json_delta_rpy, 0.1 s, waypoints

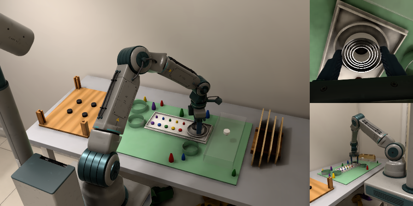R 592 -161 47, 0 0 -100, -88 -48 0, 62. Base. Camera -516 -505 1026, 72 36 -59, 42 -90 -4

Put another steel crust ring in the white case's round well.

{"arm": {"position": {"x": 0.1, "y": 0.0, "z": -6.1}, "rotation": {"roll": 0.2, "pitch": 0.0, "yaw": 0.1}, "grip": 0.47}}
